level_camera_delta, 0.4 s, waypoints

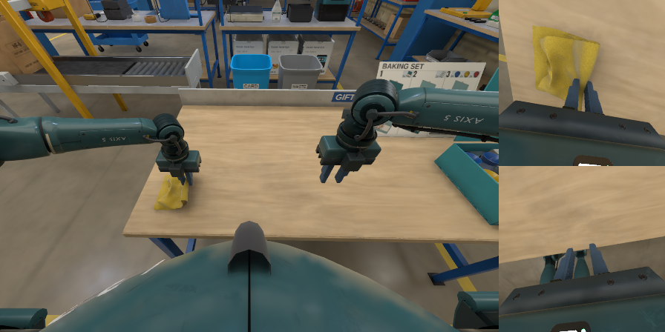R 209 374 290, -1 100 1, 100 1 2, 29. L -203 487 361, -3 100 0, 100 3 1, 12. Base. Head 0 49. Camera 550, 0 75 66, 100 0 0

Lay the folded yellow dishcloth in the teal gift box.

R500500499 L490450500499499496495 B500500500 E501500
